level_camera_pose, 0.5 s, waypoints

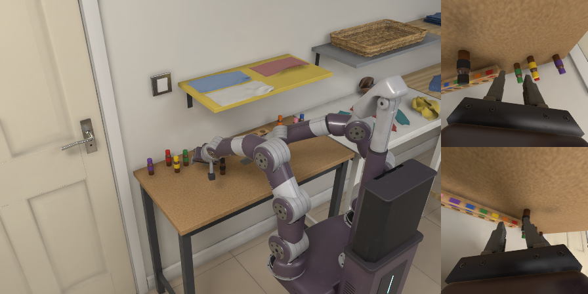R 89 930 1360, -55 72 44, -33 30 -90, 39. L -103 931 1336, -36 70 62, -93 -32 -17, 39. Base. Camera 1027, -1 54 84, 100 2 0
R522732590445572544467530410039 L474733584464570562407468483039 B500500500

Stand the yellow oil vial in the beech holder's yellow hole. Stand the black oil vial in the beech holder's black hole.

R515731588441567544450513414043 L464732586461567564409486460043
